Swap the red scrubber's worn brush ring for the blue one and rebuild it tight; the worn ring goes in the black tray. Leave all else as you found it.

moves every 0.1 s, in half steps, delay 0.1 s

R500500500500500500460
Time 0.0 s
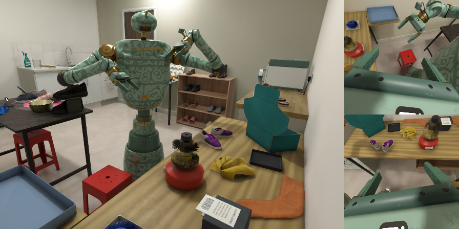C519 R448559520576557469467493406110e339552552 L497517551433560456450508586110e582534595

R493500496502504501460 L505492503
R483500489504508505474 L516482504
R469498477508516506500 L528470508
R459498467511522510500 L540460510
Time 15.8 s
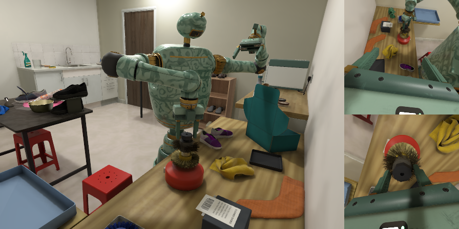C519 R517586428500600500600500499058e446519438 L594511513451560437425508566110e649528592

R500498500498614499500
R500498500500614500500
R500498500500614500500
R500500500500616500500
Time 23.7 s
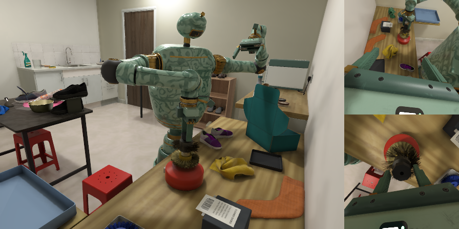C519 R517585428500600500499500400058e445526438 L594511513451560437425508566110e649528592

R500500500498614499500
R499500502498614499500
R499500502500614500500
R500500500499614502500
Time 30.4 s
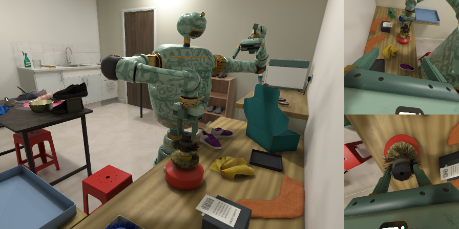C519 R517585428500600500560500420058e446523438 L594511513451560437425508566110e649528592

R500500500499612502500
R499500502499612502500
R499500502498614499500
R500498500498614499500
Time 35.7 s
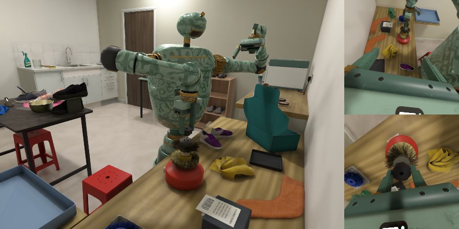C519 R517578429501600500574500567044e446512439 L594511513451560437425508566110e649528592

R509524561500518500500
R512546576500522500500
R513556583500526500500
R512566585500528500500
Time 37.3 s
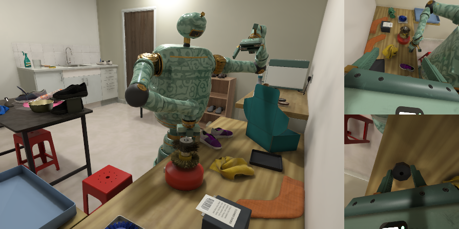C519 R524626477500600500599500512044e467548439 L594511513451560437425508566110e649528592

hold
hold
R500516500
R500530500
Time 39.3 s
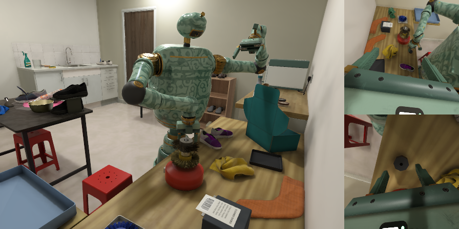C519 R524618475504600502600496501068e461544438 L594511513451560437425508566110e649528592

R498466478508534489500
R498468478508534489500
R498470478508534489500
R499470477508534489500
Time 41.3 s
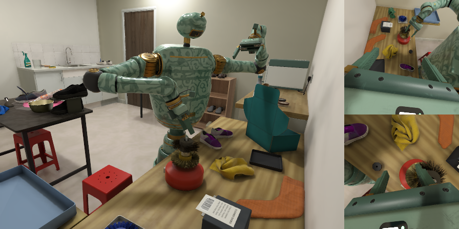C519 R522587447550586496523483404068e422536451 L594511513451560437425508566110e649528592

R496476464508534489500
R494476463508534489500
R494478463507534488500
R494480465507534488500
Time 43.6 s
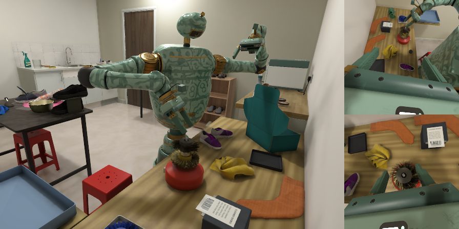C519 R519577427559577474459500409068e416533456 L594511513451560437425508566110e649528592

R501528503
R501538503
R502540501
R500532500
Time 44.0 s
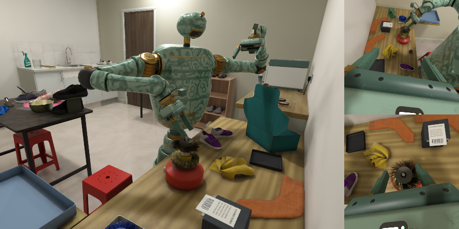C519 R519583427559577474459500409068e416536456 L594511513451560437425508566110e649528592

R500522500
R499518502
R499518502
hold
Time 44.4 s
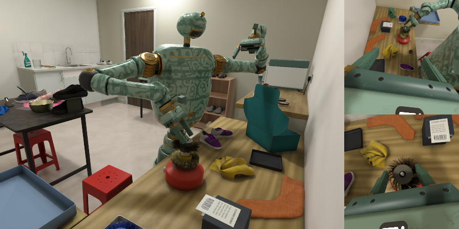C519 R519587427559577474459500409068e416537456 L594511513451560437425508566110e649528592

hold
hold
R500500500500500500478
hold
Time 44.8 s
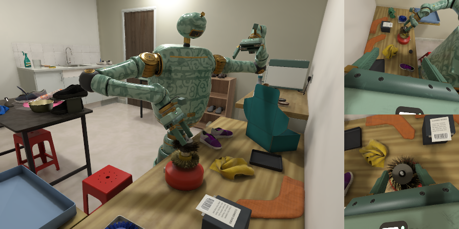C519 R519589427559577474459500409068e416537456 L594511513451560437425508566110e649528592

hold
hold
R499490502
R499472502
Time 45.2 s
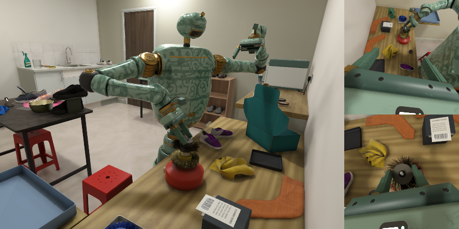C519 R519589427559577474459500409051e416537456 L594511513451560437425508566110e649528592

R500456500
R500446500
R500444500
R500444500
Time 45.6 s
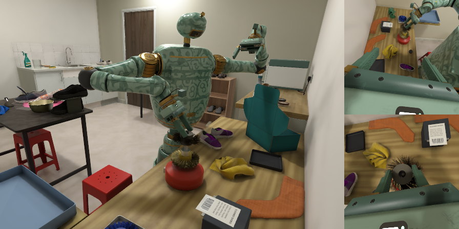C519 R519578427559577474459500409051e416534456 L594511513451560437425508566110e649528592

R509452505
R525460509500496500500
R548482516500492500500e537504468
R571510524500490500500e556518457
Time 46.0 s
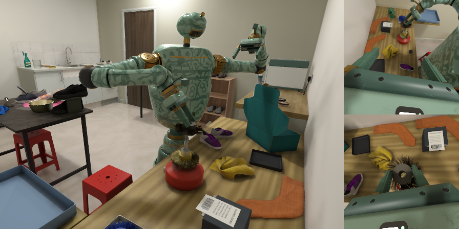C519 R524570429559577476462500408051e420534452 L594511513451560437425508566110e649528592

R586532529500488500500
R592542535500486500500
R592542535498486499500
R594542536498486499500
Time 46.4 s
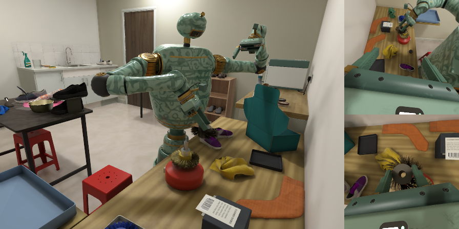C519 R543578436561577481471500404051e437542443 L594511513451560437425508566110e649528592

R595540534501486498500
R595540534501486498500
R595542534500486500500
R595542534498486499500
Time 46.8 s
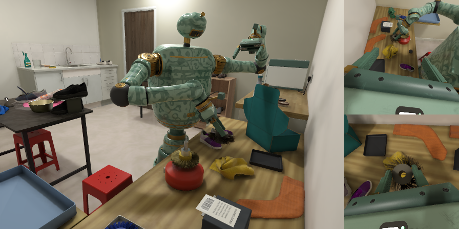C519 R563587443563577488481500402051e457550440 L594511513451560437425508566110e649528592

R594542536498486499500
R594542536499486497500
R595542534501486498500
R593540533500486500500
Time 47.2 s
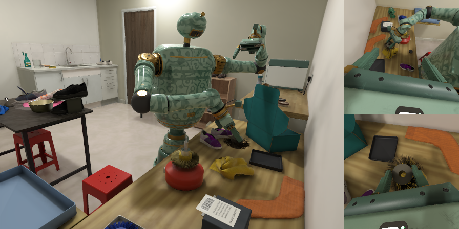C519 R583596451564577494491500400051e476556442 L594511513451560437425508566110e649528592

R593540533500486500500
R593540533498486499500
R593542533499486497500
R593542533501486498500
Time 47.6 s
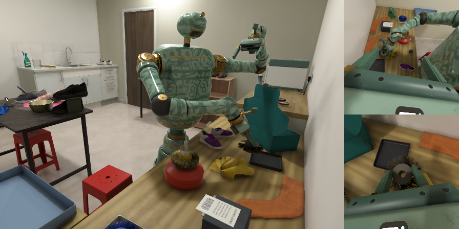C519 R603605458564577501502500400051e496560449 L594511513451560437425508566110e649528592

R589540533500488500500
R585538531498488499500
R572532526498490499500
R553524519500492500500
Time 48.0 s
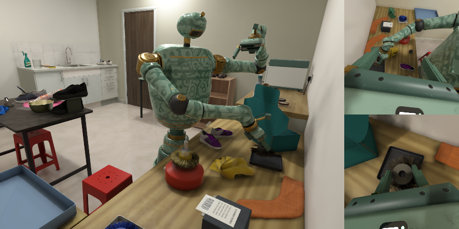C519 R621613465563577507511500401051e514561461 L594511513451560437425508566110e649528592

R533514510
hold
hold
hold
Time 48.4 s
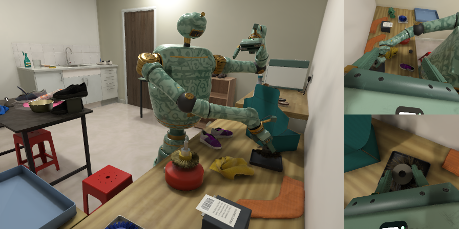C519 R625615467563577508512500401051e519560466 L594511513451560437425508566110e649528592

hold
R500500500
R500502500
R504512505
R507524508
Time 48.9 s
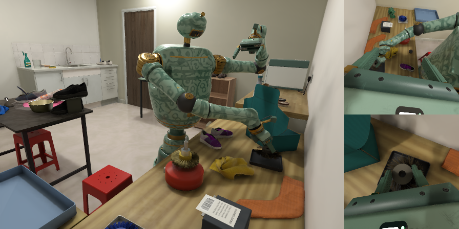C519 R625616466563577508512500401051e519561467 L594511513451560437425508566110e649528592

R505526507
R503524504
R501522503
R499522502
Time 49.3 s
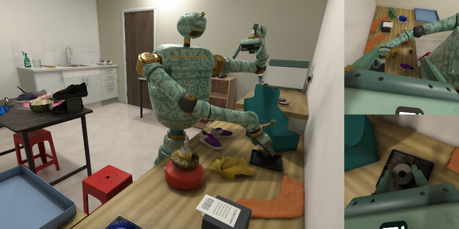C519 R626621468563577508512500401051e521563470 L594511513451560437425508566110e649528592

hold
hold
R498506499
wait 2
R500500500500500500500
hold
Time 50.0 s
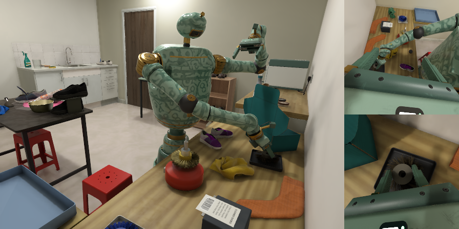C519 R626623468564577508512500401051e521563471 L594511513451560437425508566110e649528592

hold
hold
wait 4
R500498500500500500519
R500500500
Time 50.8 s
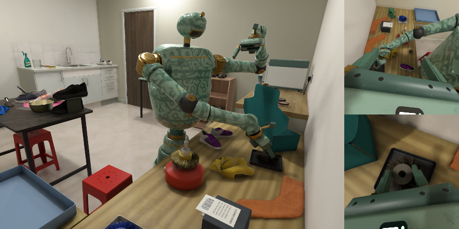C519 R627623468564577508512500401051e521563471 L594511513451560437425508566110e649528592

R498502499
hold
hold
R499488502
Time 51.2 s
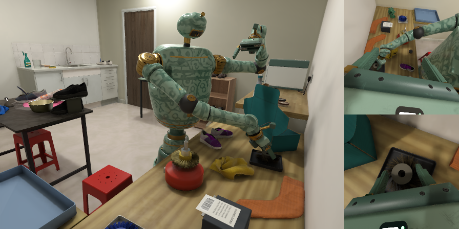C519 R626623468564577508512500401070e521563471 L594511513451560437425508566110e649528592

R497468501
R486452488500502500497
R465446468500508500500
R444456448500514500500
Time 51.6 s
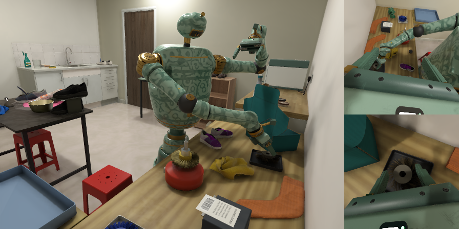C519 R625616466564577507511500401067e516561464 L594511513451560437425508566110e649528592

R429472433500518500500
R421484427500520500500
R419488426500520500500
R419488426500520500500
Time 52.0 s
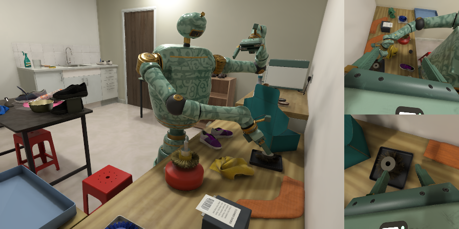C519 R610611452564577498497500400067e500560452 L594511513451560437425508566110e649528592

R417488425502520501500
R416488424502520501500
R417488425500520500500
R417488425500520500500
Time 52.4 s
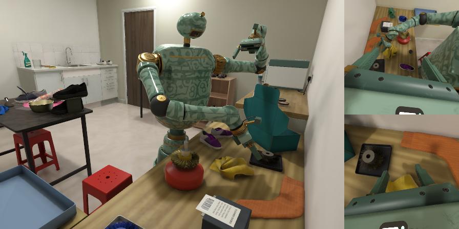C519 R593608436563577489483500401067e484559445 L594511513451560437425508566110e649528592

R417488425500522500500
R417490430500522500500
R415492430500520500500
R413492429500520500500
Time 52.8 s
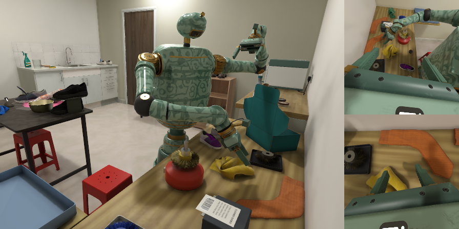C519 R578606422561577480470500405067e472558443 L594511513451560437425508566110e649528592

R413494429500520500500
R412494431500522500500
R413496434499520502500
R410496435499520502500
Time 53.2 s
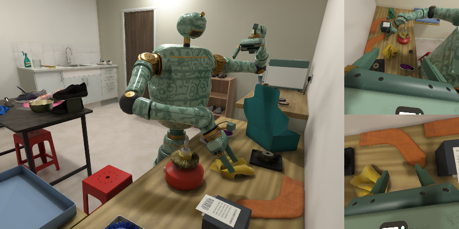C519 R557605405557576470454500411067e455555442 L594511513451560437425508566110e649528592

R409500437500520500500
R407500436500522500500
R407502436500522500500
R406502437500520500500
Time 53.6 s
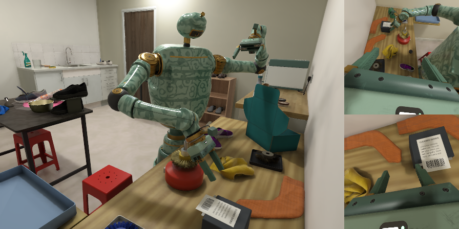C519 R539605391552577462441500419067e444553444 L594511513451560437425508566110e649528592

R405504439500520500500
R406504442500522500500
R405508444499522502500
R404506445499520502500
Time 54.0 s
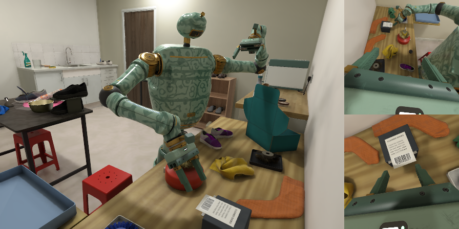C519 R519606378546577455430501429067e436551447 L594511513451560437425508566110e649528592

R403508444500520500500
R403508444498520499500
R403508444498522499500
R404508447500522500500
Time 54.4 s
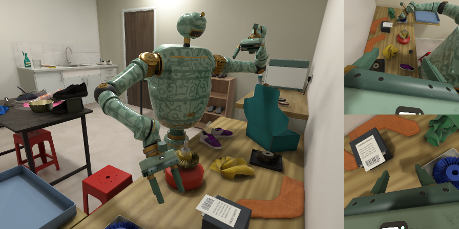C519 R499608366539576448420500440067e432550449 L594511513451560437425508566110e649528592

R403508444499520502500
R404508445499520502500
R411508451500520500500
R427506459500516500500
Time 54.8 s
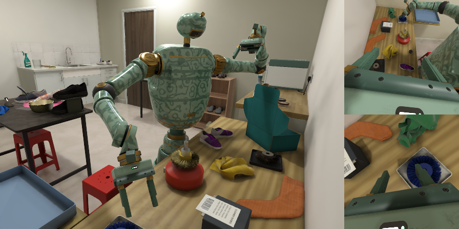C519 R479610354531577444412500453067e432550449 L594511513451560437425508566110e649528592

R446504469499512502500
R469502482
R488500493
hold
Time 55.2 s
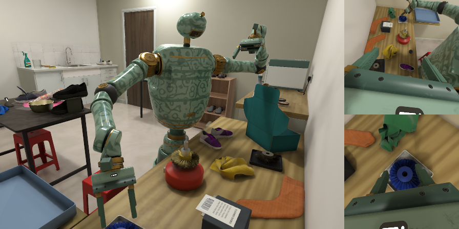C519 R469611348526577441409500459067e434550448 L594511513451560437425508566110e649528592

hold
R500502500
R501514498
R502528496
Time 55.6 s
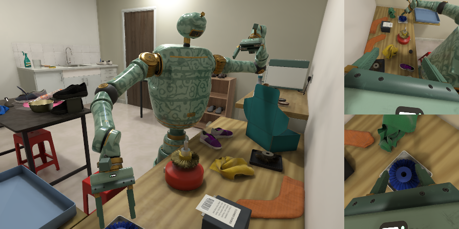C519 R469611348526577441409500459067e435551447 L594511513451560437425508566110e649528592

R504538497
R504540497
R501530498
R501522498
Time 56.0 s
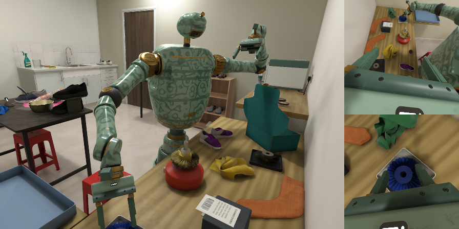C519 R470619347526577442409500459067e440555447 L594511513451560437425508566110e649528592

R500518500
R500516500
R499510502
hold
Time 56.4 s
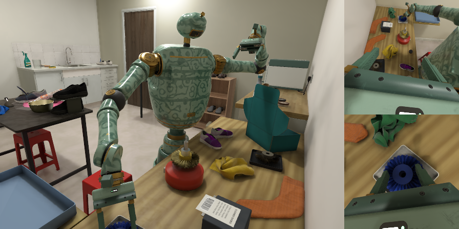C519 R470623347526577441409500459067e443556447 L594511513451560437425508566110e649528592

hold
hold
R500498500500500500480
hold
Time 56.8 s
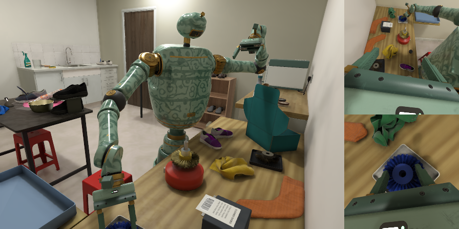C519 R470623347526577441409500459067e442556447 L594511513451560437425508566110e649528592

hold
hold
R500496500
R500480500500500500495
R499462502
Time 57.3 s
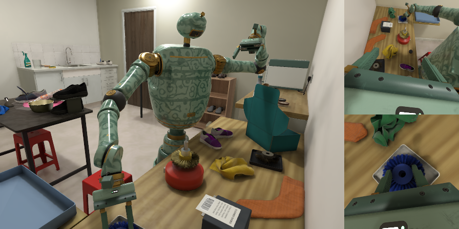C519 R470623347526577441409500459051e442556447 L594511513451560437425508566110e649528592

R502448505
R505444512501496498500
R516442529501488498500
R529440549500480500500
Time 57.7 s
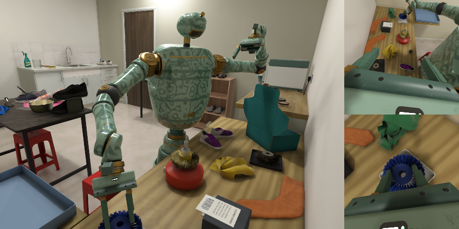C519 R471612349528577442410500457051e436552447 L594511513451560437425508566110e649528592

R539438568500474500500
R546434581501470498500
R548434584501466498500
R548436584501466498500
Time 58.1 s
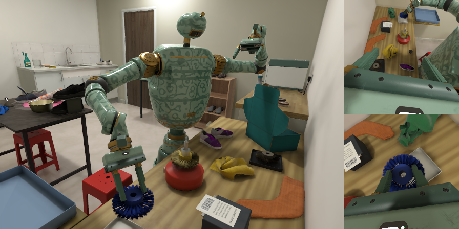C519 R480597365539576449421500439051e420542454 L594511513451560437425508566110e649528592

R550434585500464500500
R549434587503466499500
R549432587501466498500
R548434584501466498500
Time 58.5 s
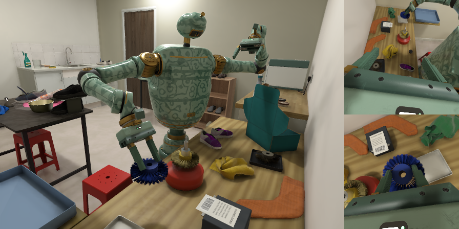C519 R489584383550577460438500422051e413535459 L594511513451560437425508566110e649528592

R548434581500466500500
R541440576500470500500
R534452561501476498500
R523466542501482498500
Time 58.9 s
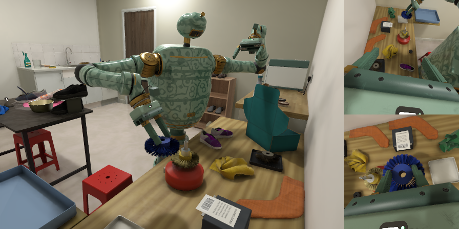C519 R498572399557577471455499411051e410530461 L594511513451560437425508566110e649528592

R514482521
hold
hold
hold
R510498515
